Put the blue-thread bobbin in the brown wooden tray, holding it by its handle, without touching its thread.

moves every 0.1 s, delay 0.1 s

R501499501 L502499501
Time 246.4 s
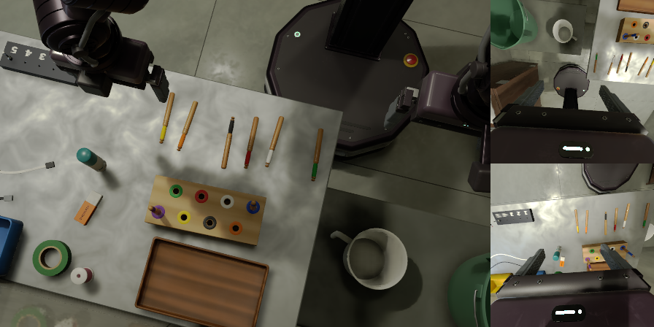C579 R456672312500600500597500476110e468590387 L561659291500600500403500525110e633586317

hold
R499501502499499500500 L501500501
R495505503497497499500 L501500501
R492509504495495498500
R490513504493494498500
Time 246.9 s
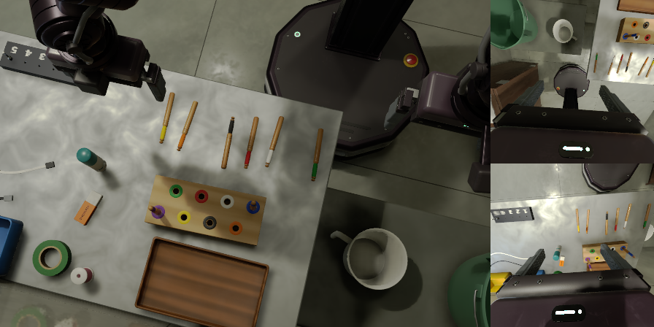C579 R455674313501600497598498479110e467591389 L562659291500600500403500525110e633586317

R489518504492493497500
R490523503490491496500
R493527500488489496500
R499530497486488497500e484530522
R506532494484488497500
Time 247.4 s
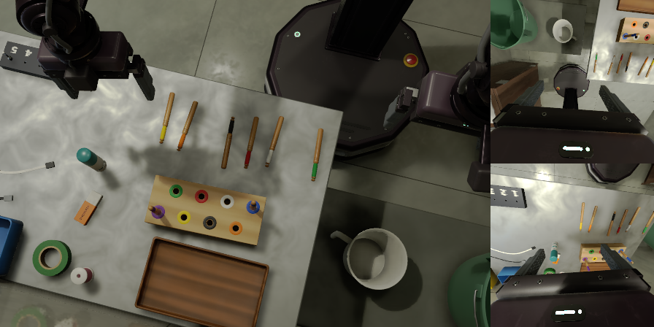C579 R449687313510597480599489497110e458603400 L561659291500600500403500525110e633586317

R514533489483487496500
R523532484482487496500
R531529479481487497500
R538525475481488497500e492550507
R543519474481489497500e494551505
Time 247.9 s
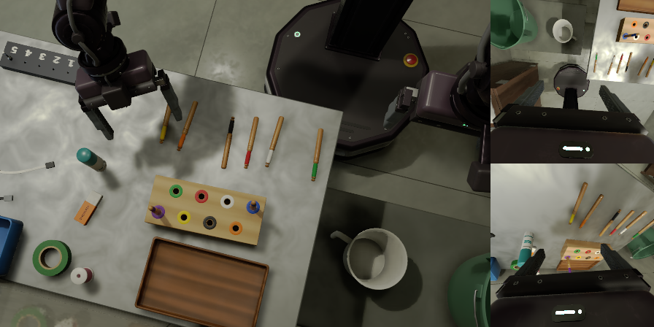C579 R460704304525585453596486526110e451625410 L561659292500600500403500525110e633586317

R547512473481489498500
R549505473482491498500
R548501475483492498500e502539492
R544497478485493498500
R538494482488495499500
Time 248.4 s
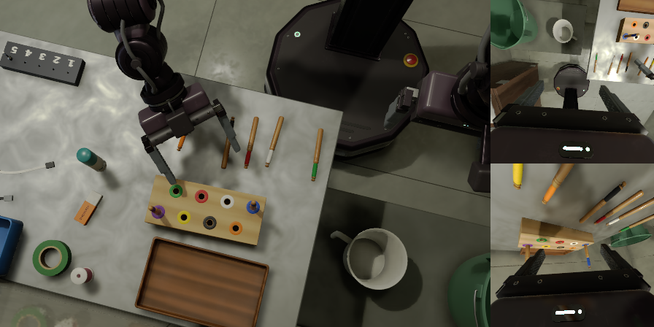C579 R485709289538564434589495546110e450650410 L561658291500600500403500525110e633586317

R530495487491497499500
R522494491493497499500e503514494
R513496496
R505498499498500500500
R502499501
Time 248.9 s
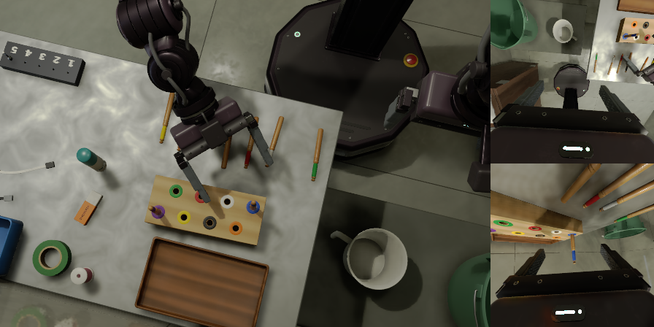C579 R497707283543555428586500551110e452659406 L561659291500600500403500525110e633585317

R501499502500500500500
hold
R501499501500500500460
R502500499500500500460
R503502497500500500460
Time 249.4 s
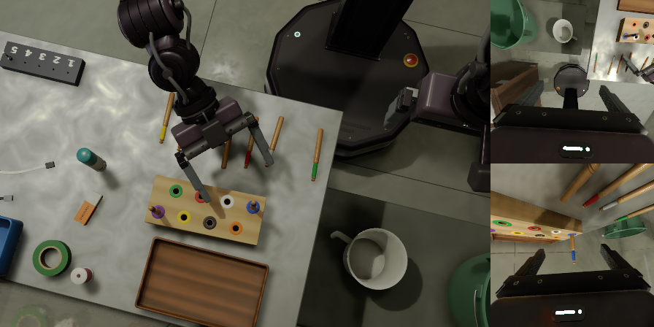C579 R497707283543554428586500551110e452659407 L561659291500600500403500525110e633586317

R506506492
R509509487
R511511486500500500460
R510510487500500501460
R509508490500500501463
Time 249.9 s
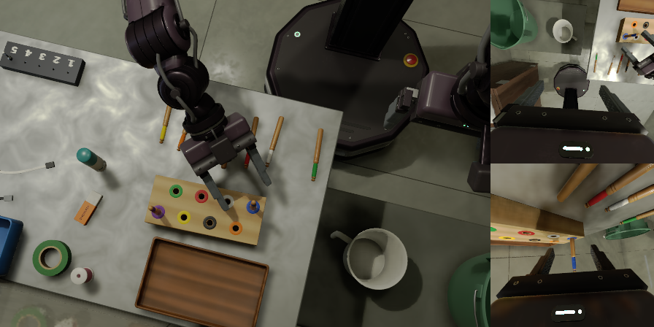C579 R501712277543554428586500551064e454668401 L561659291500600500403500525110e633586317

R507505493500500500500
R504503496
R502500498
hold
hold
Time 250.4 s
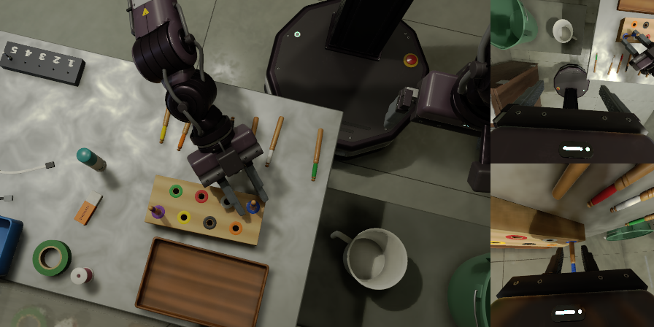C579 R503714273543555428586500551034e456673397 L561659291500600500403500525110e633586317

R501499501500500500466
hold
hold
hold
hold
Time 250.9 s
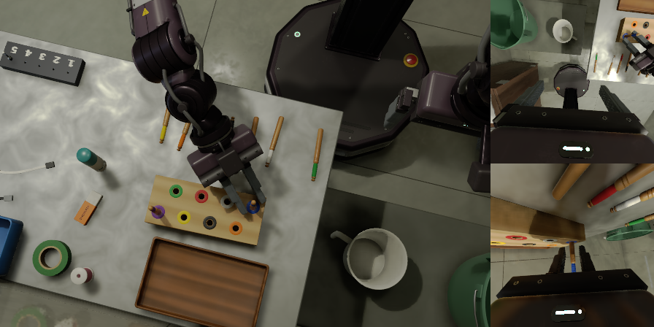C579 R503714273543555428586500551019e456673397 L561659291500600500403500525110e633586317

hold
hold
hold
hold
hold
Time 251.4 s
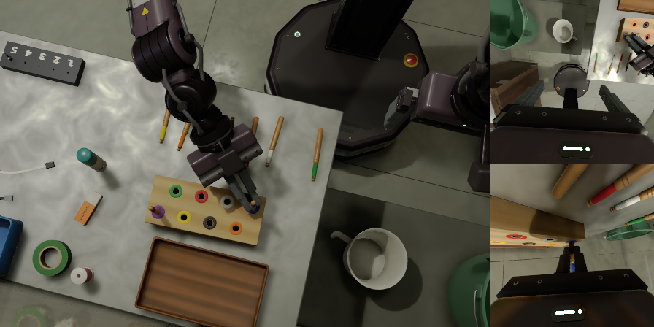C579 R503714273543554428586500551008e456673397 L561659291500600500403500525110e633586317

R502500501
hold
R502501502
hold
hold
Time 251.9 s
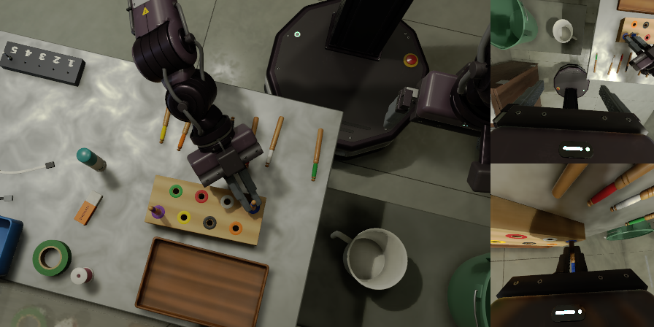C579 R503714273543554428586500551009e456673397 L561659291500600500403500525110e632586317

R502500502
R502498502
R502492501
R502486501
R501481501
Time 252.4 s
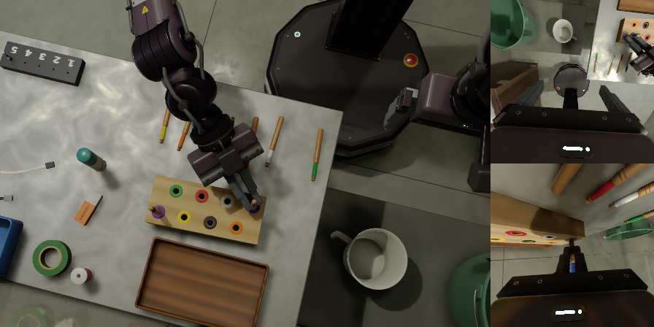C579 R503712274543555428586500551009e456673397 L561659291500600500403500525110e633586317

R501478501
R501477499499497502500
R499477497497494505500
R496480493494490509500
R495483490492485513500
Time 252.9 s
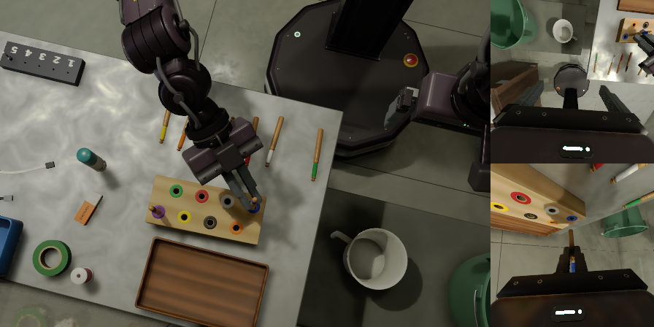C579 R503701272545555429582506556009e455669395 L561659291500600500403500525110e633586317

R494487487491481516500
R493491486489479518500
R492494485488478519500
R493495485488478520500
R493497486488478520500
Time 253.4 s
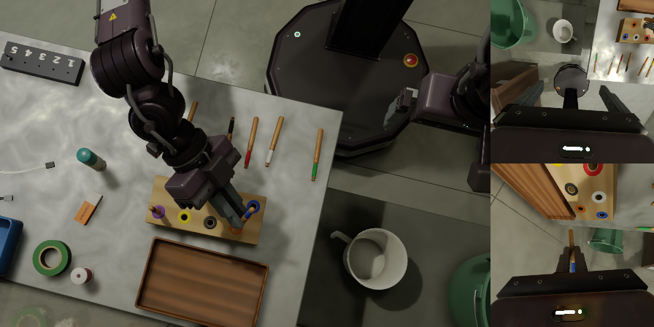C579 R498696264552557437548541577009e455667384 L561659291500600500403500525110e633586317

R493499486488477520500
R492500486488477520500
R492501486488478520500
R493502487488478520500
R493502487488477521500
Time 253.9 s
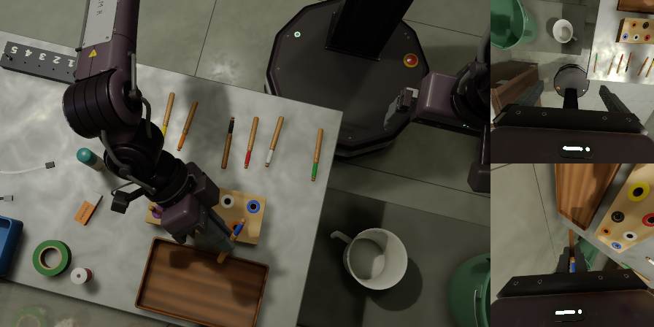C579 R493696256555564447494567574009e457661369 L561659291500600500403500525110e633586317

R493503487488477521500
R494504487488477520500
R494506488488477520500
R494506488488478520500
R494507488487478520500
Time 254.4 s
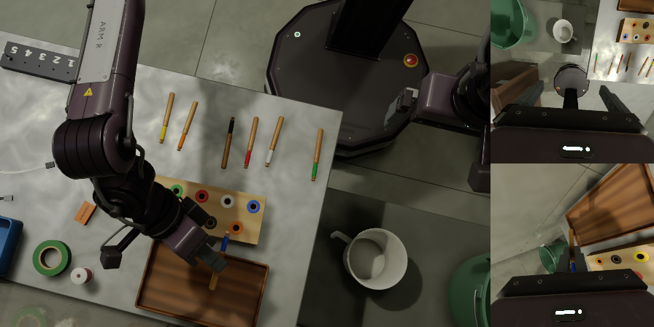C579 R489699249550574455440567543009e463652355 L561659291500600500403500525110e633585317

R494508489487477520500
R494510490488477520500
R495511490488477520500
R496512490488477520500
R496513492488478520500
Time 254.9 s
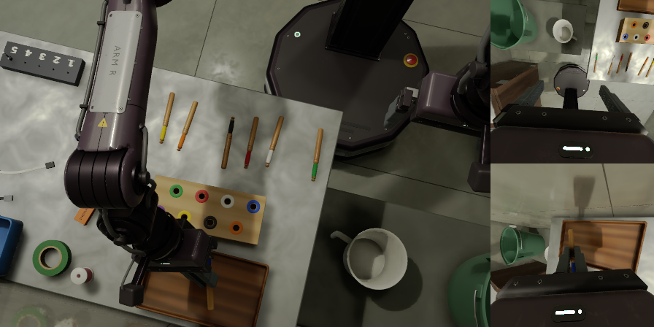C579 R485705242541581457410543496009e468646347 L561659291500600500403500525110e633585317

R497515494489479519500
R497516495489481517500
R498515496491484514500
R499514499493487512500
R501510500495490509500
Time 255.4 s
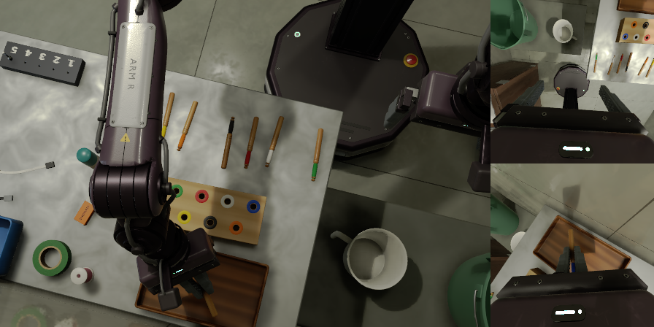C579 R483714238530583454410509457009e470646345 L561659291500600500403500525110e633585317

R501507501496493506500
R502504501
R501502502499499501500
hold
R501499501
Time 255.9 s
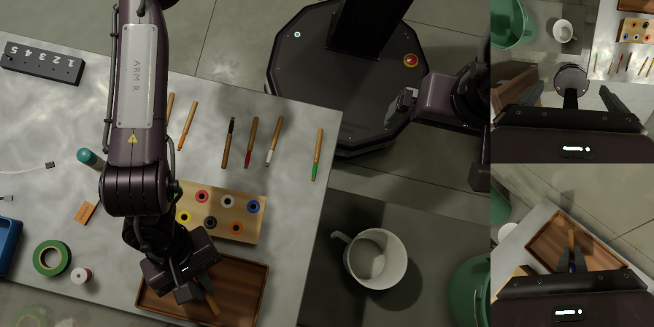C579 R483717238528583452414500449009e470647345 L561659291500600500403500525110e633585317

hold
hold
hold
hold
R502498502
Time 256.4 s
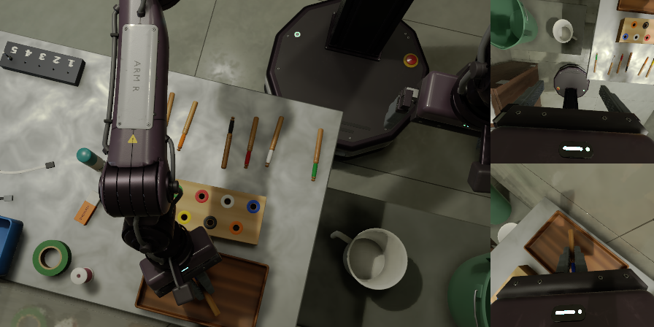C579 R483717238528583453414500449009e470647345 L561659291500600500403500525110e633585317

hold
R501498502
R501498502
hold
hold
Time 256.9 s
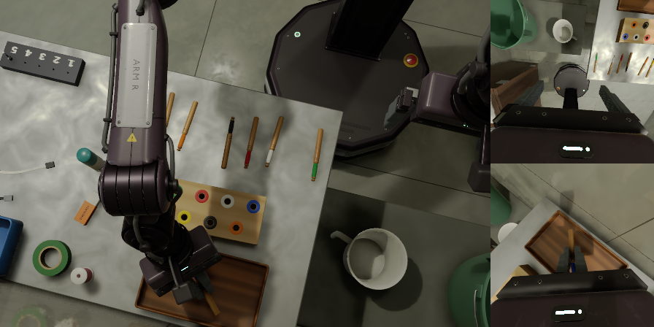C579 R483717238528583452414500449009e469647346 L561659291500600500403500525110e633585317

R502502502
R502505502
R501510502500499501500
R501513501
R501512501
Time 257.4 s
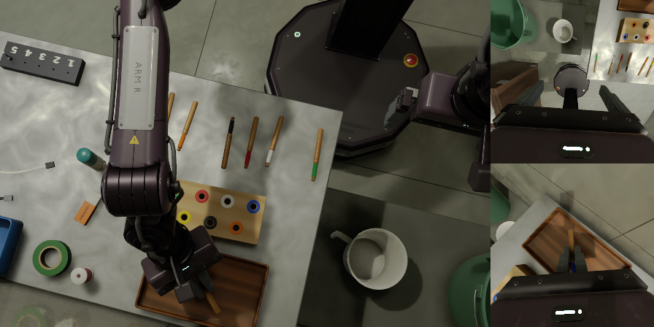C579 R483721238528584453414500449009e470648345 L561659291500600500403500525110e633585317

R501509502
R501506502
hold
R501500501
R502499501501500500500
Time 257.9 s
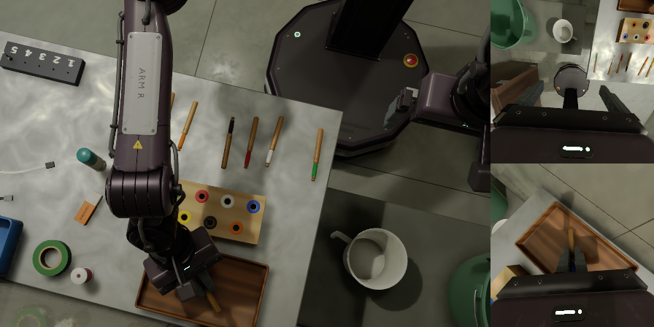C579 R483725238528584453414499448009e471650345 L561659291500600500403500525110e633585317

R502499502
hold
hold
hold
R501499501500500500527
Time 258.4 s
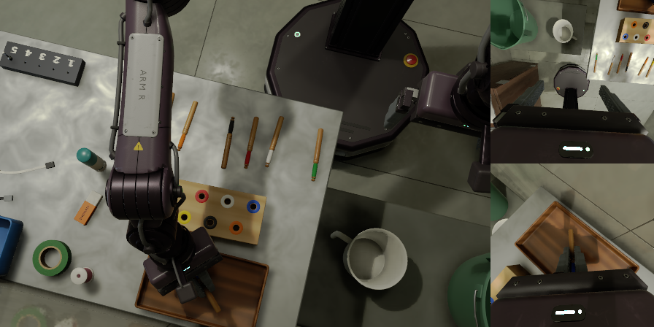C579 R483725238528584454414500448009e471650344 L561659291500600500403500525110e633585317

hold
hold
hold
hold
hold
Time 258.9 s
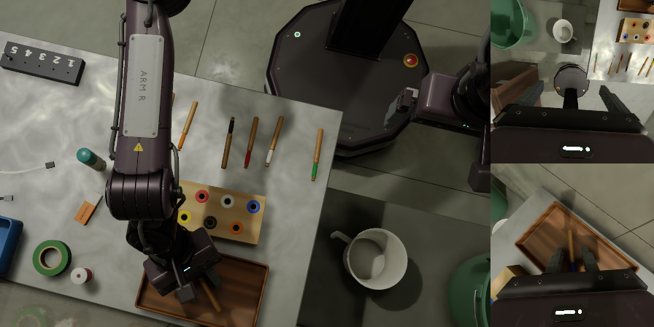C579 R483725238528584454414500448036e471650344 L561659291500600500403500525110e633585317

R502498502
R502496502
R501490502
R501483502
R501475503500500500540
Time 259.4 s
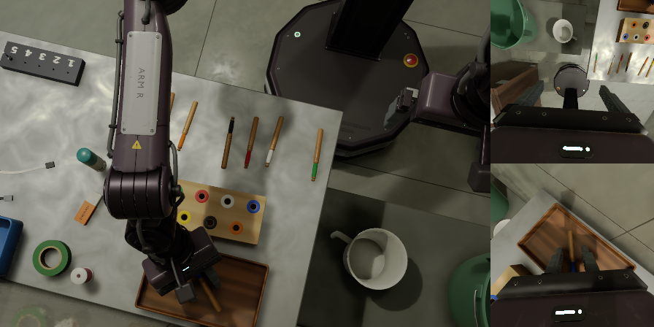C579 R482722238528584454414500449036e471649345 L561659291500600500403500525110e633585317

R500467505500500500540
R498465507500500500540
R497468508500500500540
R497474509500500500540
R498480508500500500540
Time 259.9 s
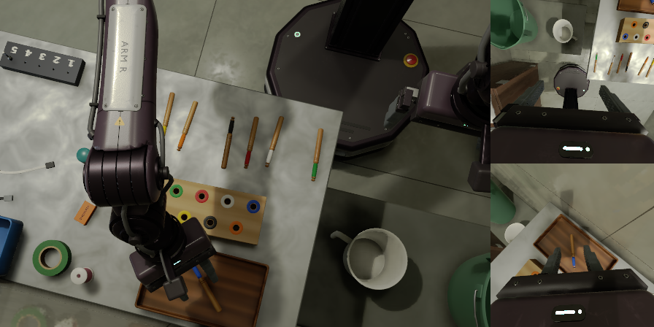C579 R481706241528584453414500449051e467642348 L561659292500600500403500525110e633585317

R498487506500500500540
R500493504500500500537
R501496502
hold
hold
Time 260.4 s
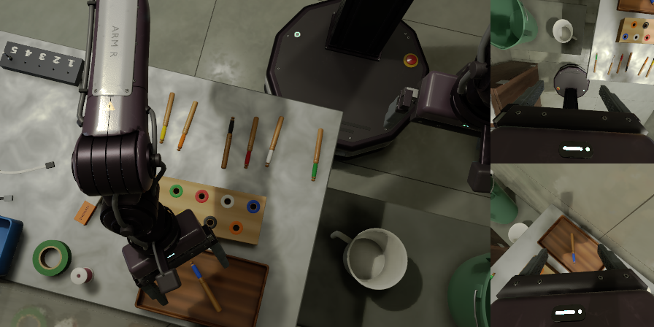C579 R480701243528584453414500449106e465640351 L561659291500600500403500525110e633585317

hold
hold
hold
hold
hold
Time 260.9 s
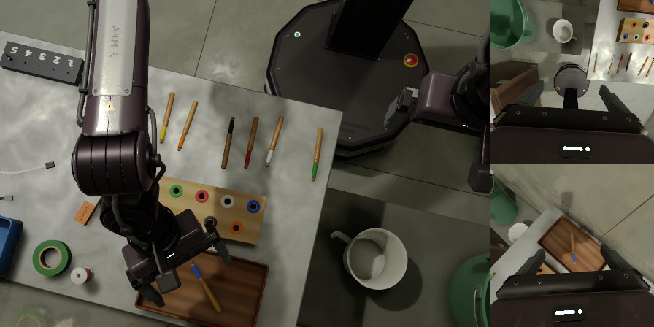C579 R480701243528584453414500449110e465640350 L561659291500600500403500525110e633585317

hold
hold
hold
hold
hold
